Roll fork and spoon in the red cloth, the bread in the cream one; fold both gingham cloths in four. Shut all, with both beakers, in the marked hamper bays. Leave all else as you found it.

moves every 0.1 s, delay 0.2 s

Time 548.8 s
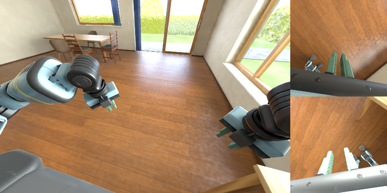C540 R568585294506597523551517416030e632547247 L464586330507596529587480545011e387555303 E514540

B501498463
B502498457
B502498451
B502498445
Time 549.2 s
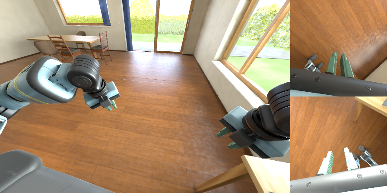C540 R568585294506597523551517416030e633547247 L464586330507596529587480545011e387555303 E514540

B502498440
B502498436
B502497432
B502497428
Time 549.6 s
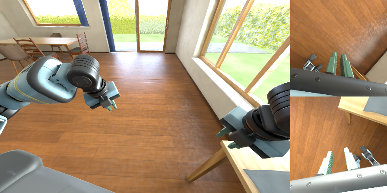C540 R568585294506597523551517416030e632547247 L464586330507596529587480545011e387555303 E514540

B502497424
B503497422
B503496419
B503496417
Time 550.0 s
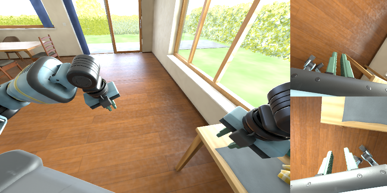C540 R568585294506597523551517416030e634547243 L464586330507596528587480545011e390555306 E514540

B503496416
B502497416
B502497415
B503497414
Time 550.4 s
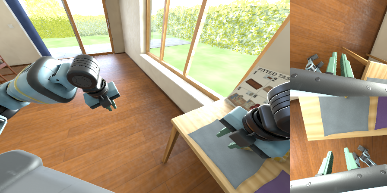C540 R568585294506597523551517416030e632547247 L464586330507596528587480545011e387555303 E514540

B503496415
B503496418
B503497419
B502497422
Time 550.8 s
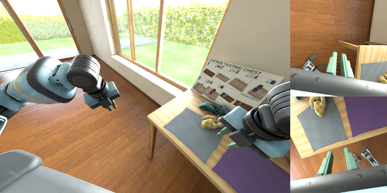C540 R568585294506597523551517416030e632547247 L464586330507596528587480545011e387555303 E514540

B502497423
B502497427
B502497431
B502497436
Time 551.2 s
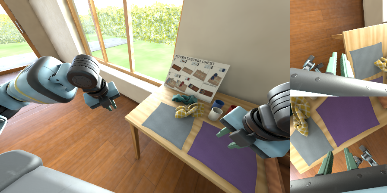C540 R568585294506597523551517416030e634547243 L464586330507596528587480545011e390555306 E514540

B502498440
B502498446
B502498450
B502498456
